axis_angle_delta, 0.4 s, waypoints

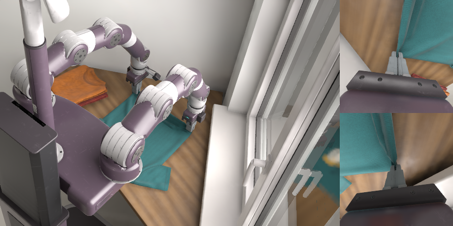R 555 -152 46, -1 0 -100, 100 1 -1, 4. L 560 146 46, 0 0 -100, -100 0 0, 5. Base. Camera -592 -696 1604, 56 32 -76, 61 -78 12

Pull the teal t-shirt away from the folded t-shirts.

right position: 1.1 -0.1 -2.2; rotation: 0.06 -0.99 0.15 0.4; gripper: 0.0
left position: 1.1 0.0 -2.1; rotation: -0.08 -1.00 0.00 0.4; gripper: 0.7
base: 0.0 0.0 0.0
